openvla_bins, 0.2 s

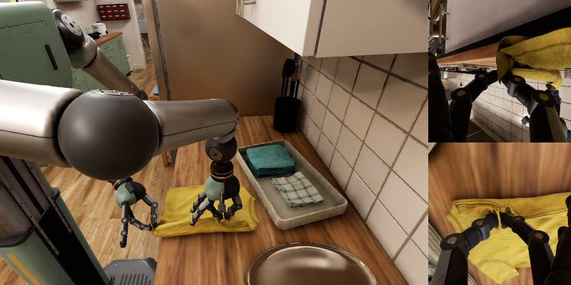R 27 208 662, 4 85 52, -100 5 0, 1, tips 0 -12 145, 23 88 140, 0 7 148, -23 88 140. L -194 246 690, 62 74 -26, 73 -42 54, 0, tips 0 10 146, 23 -87 141, 0 -7 148, -23 -87 141. Base. Camera 1524, -4 -83 -55

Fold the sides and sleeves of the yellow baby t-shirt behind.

128 125 133 121 131 132 0 128 128 128 128 128 128 128 128 128 128 128 128 129 127 130 114 111 133 0 128 128 128 128 128 128 128 128 128 128 128 128 128 128 128
